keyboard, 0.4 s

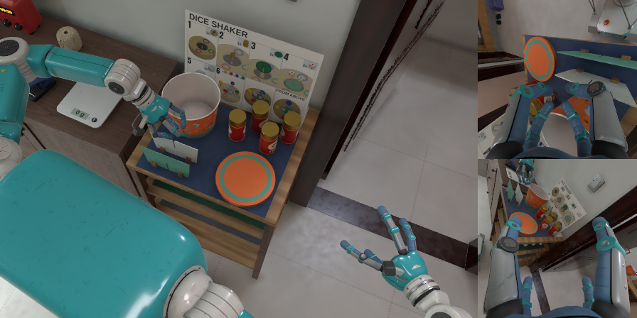R 310 824 261, -36 33 87, 93 8 36, 126, tips 0 -73 123, 72 0 123, 0 72 123, -72 0 123. L -143 981 605, 55 81 -20, -76 39 -53, 30, tips 0 25 122, 18 0 121, 0 -18 121, -18 0 121. Camera 1150, 3 88 47, 100 -3 0

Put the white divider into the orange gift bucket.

L> a1 f32 w1 i4 e9 j4 x3 thumb 0 -2 0
